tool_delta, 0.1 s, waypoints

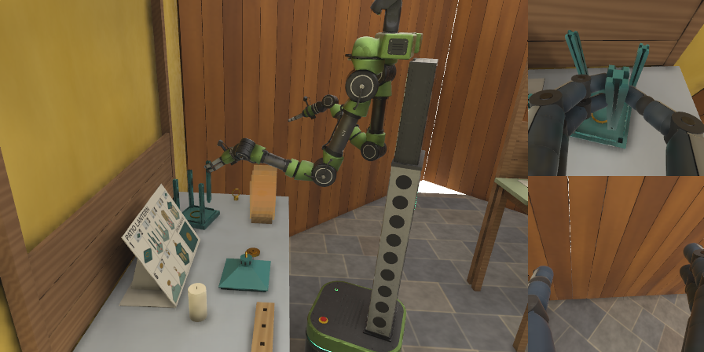R 222 477 2146, -37 37 85, 80 -33 50, 126, tips 0 -75 146, 12 74 147, -12 74 147. L -239 613 1614, -83 54 14, 18 2 98, 11, tips 0 14 144, 12 -14 146, -12 -14 146. Base. Camera 875, 1 37 93, 100 -2 0

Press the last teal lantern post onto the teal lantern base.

R500499500501500498500i500500500m500500500 L451526508490500506489t500469481i500528484m500530484 B500500500
